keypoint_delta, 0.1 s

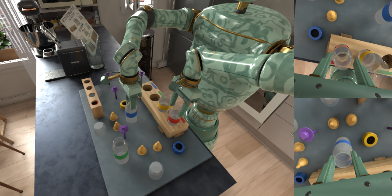R -52 449 437, 0 100 0, -46 0 89, 37. L 134 440 405, -16 98 -9, -45 0 89, 50. Base. Camera 572, 2 69 72, 100 -3 0

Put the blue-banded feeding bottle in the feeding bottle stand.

R501494503495499510506499489 L500493500 B500500500
